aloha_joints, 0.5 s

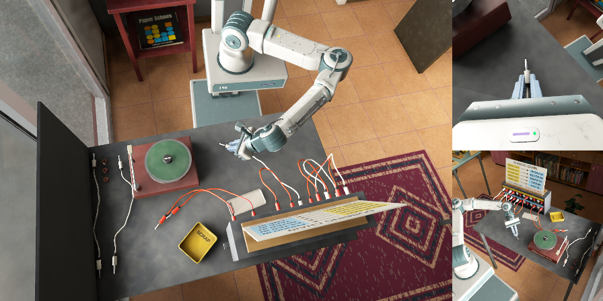R joints -58 81 -86 112 50 70 72, 468 -71 15, -27 -51 -82, -89 46 0, 11. Torso joints 394. Camera 882 -194 1020, -37 9 -93, 12 99 5
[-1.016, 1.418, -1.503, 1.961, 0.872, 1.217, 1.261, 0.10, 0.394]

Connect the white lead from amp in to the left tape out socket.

[-1.082, 1.338, -1.537, 2.004, 0.839, 1.112, 1.084, 0.00, 0.394]
